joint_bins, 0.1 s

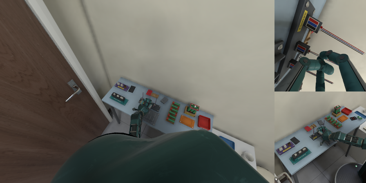R joints 40 -3 86 -23 -43 36, 389 -372 71, 44 -89 -10, 3 -10 99, 9, tips 0 22 118, 6 4 150, -8 5 151. Torso joints 720. Base. Head -35 55. Camera 89 -41 824, 47 -33 -82, -57 -82 0

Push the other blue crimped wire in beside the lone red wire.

128 128 128 128 128 128 0 128 128 128 128 128 128 128 128 128 128 128 128 128 128 128
